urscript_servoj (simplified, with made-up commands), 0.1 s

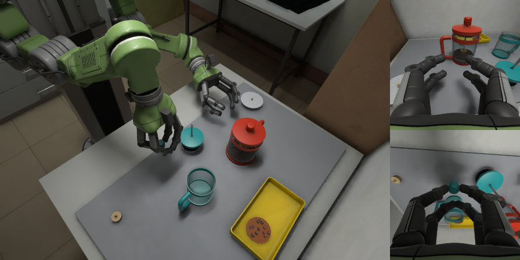R joints -13 3 83 37 56 -145 -25, 575 -91 121, 21 2 -98, -8 100 0, 17, tips 18 -18 146, 18 15 146, -18 6 146, -18 -5 146. L joints 1 -43 57 93 34 -38 76, 581 150 86, 95 -21 -24, -21 -98 0, 36, tips 18 26 146, 18 -26 146, -18 -25 146, -18 26 146. Torso joints 687. Base. Camera 825 -265 600, -39 44 -81, 71 70 4
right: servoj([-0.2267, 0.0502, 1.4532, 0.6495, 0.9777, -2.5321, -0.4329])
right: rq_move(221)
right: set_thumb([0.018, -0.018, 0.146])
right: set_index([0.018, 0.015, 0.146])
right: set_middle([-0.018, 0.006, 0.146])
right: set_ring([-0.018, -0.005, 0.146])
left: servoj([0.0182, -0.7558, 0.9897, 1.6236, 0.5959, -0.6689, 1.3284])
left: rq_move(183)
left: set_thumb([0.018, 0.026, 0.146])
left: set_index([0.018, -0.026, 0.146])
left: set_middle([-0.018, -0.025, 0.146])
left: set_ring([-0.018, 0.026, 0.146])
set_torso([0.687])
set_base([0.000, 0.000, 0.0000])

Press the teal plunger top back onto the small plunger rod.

right: servoj([-0.2921, 0.1903, 1.4572, 0.5175, 0.9899, -2.5636, -0.3498])
right: rq_move(251)
right: set_thumb([0.018, -0.009, 0.143])
right: set_index([0.018, 0.002, 0.142])
right: set_middle([-0.018, -0.005, 0.140])
right: set_ring([-0.018, 0.006, 0.140])
left: servoj([0.0189, -0.7559, 0.9898, 1.6240, 0.5979, -0.6698, 1.3272])
left: set_thumb([0.018, 0.025, 0.146])
left: set_index([0.018, -0.025, 0.146])
